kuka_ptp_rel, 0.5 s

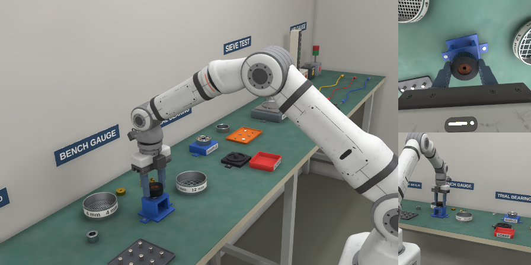R joints 0 44 77 0 60 -166, 700 0 84, -1 0 -100, -23 -97 0, 49. Torso joints 428. Camera 70 818 675, 46 -80 -38, -87 -49 -3

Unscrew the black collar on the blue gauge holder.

PTP_REL {A1 -0.06, A2 0.12, A3 -0.34, A4 -0.34, A5 0.44, A6 2.10}
GRIP(59.3)
